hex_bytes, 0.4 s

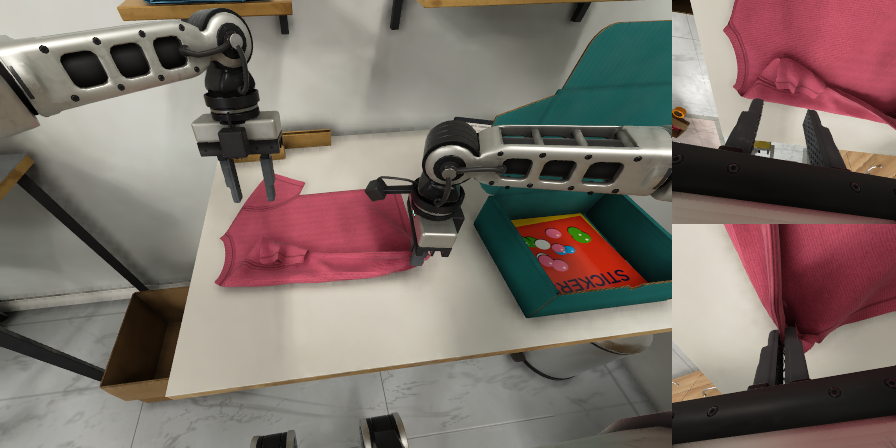R 140 420 278, 1 100 -5, 5 5 100, 4. L -133 324 337, 3 97 -26, 100 -2 4, 44. Base. Head -8 50. Camera 1246, 0 77 64, 100 0 0

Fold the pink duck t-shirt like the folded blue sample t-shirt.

80F82780384D7EB88DFA48008008008008008009A3800800800800800
